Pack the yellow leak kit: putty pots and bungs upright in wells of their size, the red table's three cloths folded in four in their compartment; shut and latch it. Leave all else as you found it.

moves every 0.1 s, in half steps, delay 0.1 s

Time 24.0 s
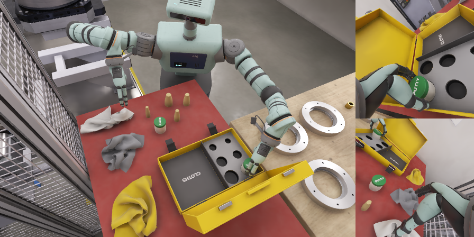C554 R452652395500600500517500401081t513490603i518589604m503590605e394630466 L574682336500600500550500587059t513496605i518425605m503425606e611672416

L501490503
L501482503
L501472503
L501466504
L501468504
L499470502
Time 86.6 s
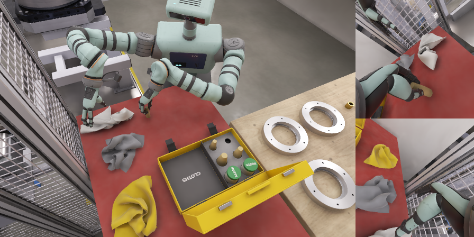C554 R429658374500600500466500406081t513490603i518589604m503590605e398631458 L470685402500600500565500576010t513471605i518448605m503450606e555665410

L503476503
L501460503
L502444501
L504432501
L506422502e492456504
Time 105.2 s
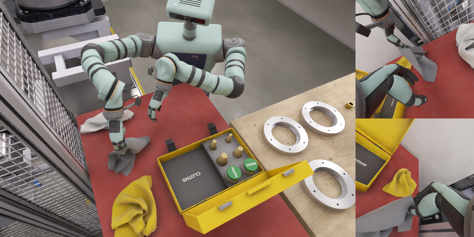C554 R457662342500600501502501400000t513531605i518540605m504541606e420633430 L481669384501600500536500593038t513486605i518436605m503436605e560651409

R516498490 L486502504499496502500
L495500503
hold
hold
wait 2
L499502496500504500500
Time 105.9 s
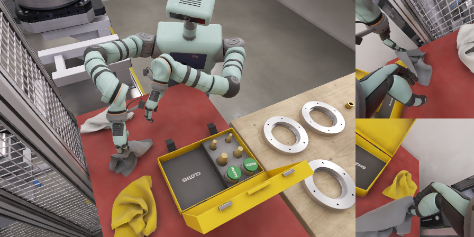C554 R459662341500600500502500400000t513531605i518540605m504541606e422633428 L479670384500600500535500594038t513486605i518436605m503436605e557652409

L499506485500510500500
L495512475500518500500
L493516468500522500500
L491520463498526499500
L489522461497530501500
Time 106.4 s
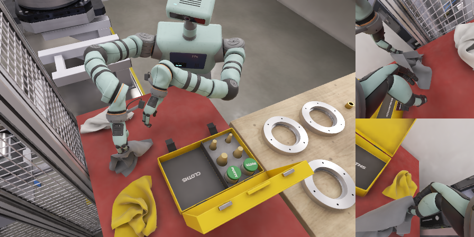C554 R459663341500600500502500400000t513531605i518540605m504541606e422633428 L477674378501600500548499588038t513486605i518436605m503436605e556658409

L491526462499528502500
L494534467499524502500
L495542477499516502500
L498544487499508502500
L499540496
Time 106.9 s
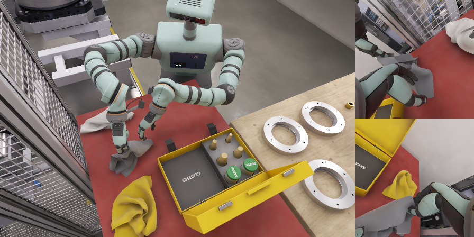C554 R459663341500600500502500400000t513531605i518540605m504541606e422633428 L474684369500600500565499576038t513486605i518436605m503436605e555666410

L500534500
L502524501
L502516501
L501506503
hold
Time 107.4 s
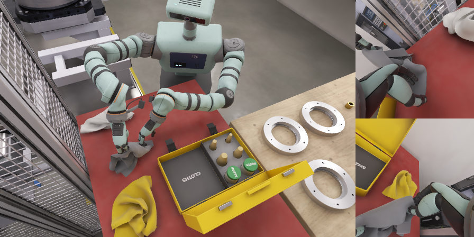C554 R459662341500600500502500400000t513531605i518540605m504541606e422633428 L474692368500600500566500575038t513486605i518436605m503436605e556670410

hold
L503500503
L503502503
L504504501
L504506501
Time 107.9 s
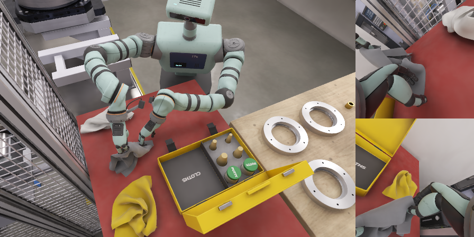C554 R459663341500600500502500400000t513531605i518540605m504541606e422633428 L474693368500600500566500575038t513486605i518436605m503436605e556671410

L503506503
L503506503
L503504503
L503502503
hold
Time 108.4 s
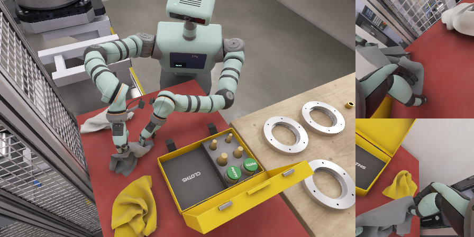C554 R459662341500600500502500400000t513531605i518540605m504541606e422633428 L474695368500600500566500575038t513486605i518435605m503436605e557672410

Lm501500500
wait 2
Lt500497500i500502500m500502500
Lt500494500i500505500m500505500
hold
Lt500495500i500505500m500505500
Lt500495500i500505500m500505500
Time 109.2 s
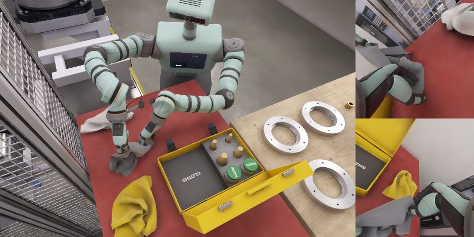C554 R459662341500600500502500400000t513531605i518540605m504541606e422633428 L474695368500600500566500575029t513481605i518439605m504440605e557673410

Lt500495500i500505500m500505500
Lt500495500i500505500m500505500
Lt500495500i500505500m500505500
Lt500495499i500505500m500505500
Lt500494499i500505500m500505500
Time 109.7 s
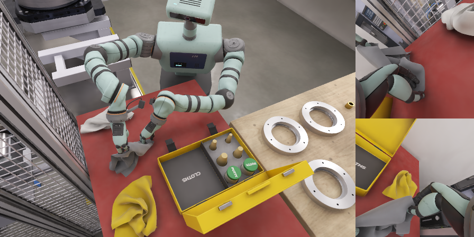C554 R459662341500600500502500400000t513531605i518540605m504541606e422633428 L474695368500600500566500575017t513476605i518445605m504448605e557673410

Lt500494500i500505500m500505500
Li500505500m500505500
Lt500496500i500505500m500505500
Lt500495500i500505500m500505500
Lt500494500i500505500m500505500
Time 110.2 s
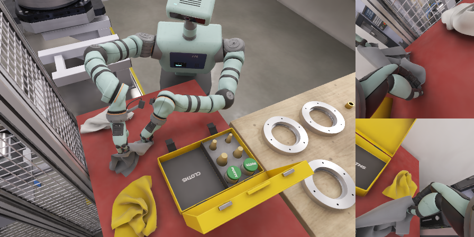C554 R459662341500600500502500400000t513531605i518540605m504541606e422633428 L474695368500600500566500575003t513469605i518453605m504455605e557673410

Lt500494500i500505500m500505500
Lt500493500i500505500m500505500
Li500506498m500505499
Lt500496498i500507498m500502499
Lt501483495i499510496m500506497
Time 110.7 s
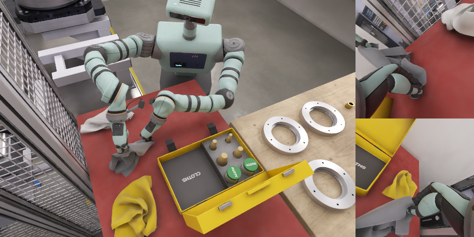C554 R459662341500600500502500400000t513531605i518540605m504541606e422633428 L474695368500600500566500575000t513468606i519455606m504458606e556672410

Lt502473489i498516493m501509495
Lt503464484i497521490m501512494
hold
hold
hold
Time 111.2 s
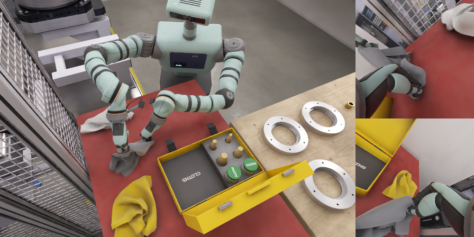C554 R459662341500600500502500400000t513531605i518540605m504541606e422633428 L474695368500600500566500575000t513467606i517456606m503461605e556672410

Li498522489
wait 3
Lt503466484
R501496503500502500500 L501498503
R498492508 L503490503
R496486513500504500500 L506476506
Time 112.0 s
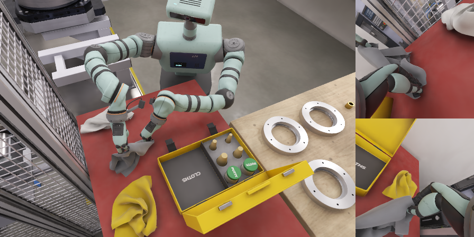C554 R459662341500600500501500400000t513531605i518540605m504541606e422633429 L474695368500600500566500575000t514466606i518455606m504464604e556672410

R494478519500508500500 L512460510
R490472524500510500500 L515450513
R489470528500510500500 L520446517
R488472530500510500500 L526448519501502498500
R493472529500508500500 L530454524501504498500
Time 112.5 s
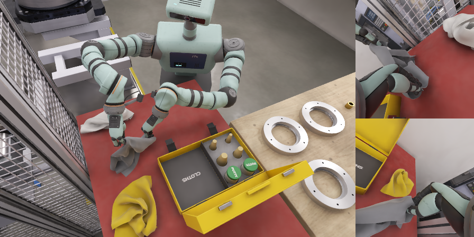C554 R456656347501600499493499400000t513531605i518540605m504541606e418629433 L477683371500600500566500575000t512461605i519455606m504465603e560666409

R497472528502508501500 L534452526t504473486
R502470532502506501500 L535452528500504500500
R506472533502504501500 L535454528
R512472533500504500500 L535454530500504500500t506480489i497518491
R516474535 L535452530
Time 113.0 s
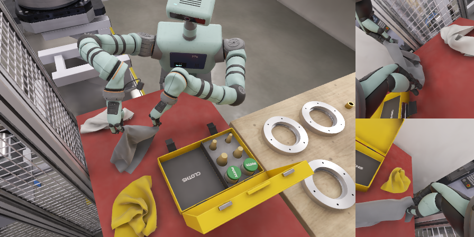C554 R455650355500600500487500401000t513531605i518540605m504540606e416624438 L486671377500600499568501573000t510453602i518460605m504467602e568661407

R516474535 L535452530503504499500
R517476533 L535452530503504499500t506481489
R519476533502502501500 L533452527500504500500
R519476533 L533454529500504500500
R519474533500502500500 L535454530503504499500
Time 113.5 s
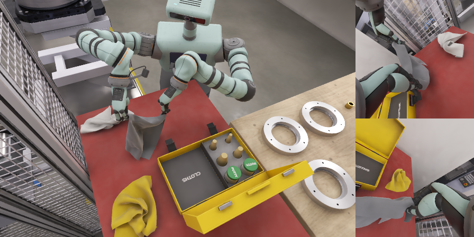C554 R460644363500600500486500401000t513531605i518540605m504540606e415620441 L495659385500600499571501570000t510452602i518460605m504467602e576652407

R517474533 L535452528503504499500
R517476533 L533452529
R517476533 L533454529500504500500e523478505
R519476533502502501500 L535452528e519476506
R519474533 L533454527500504500500
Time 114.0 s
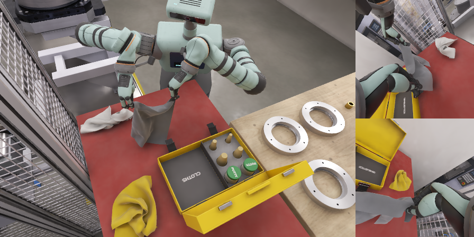C554 R464638372500600500485500401000t513531605i518540605m504540606e415617444 L504647393500600499573500568000t510452602i518460605m504467602e583643409

R517476533500502500500 L533454529500504500500
R517474533 L535454530
R517474533 L535452530503504499500
R517476531 L531456527
R514480528500502500500 L526462523500504500500
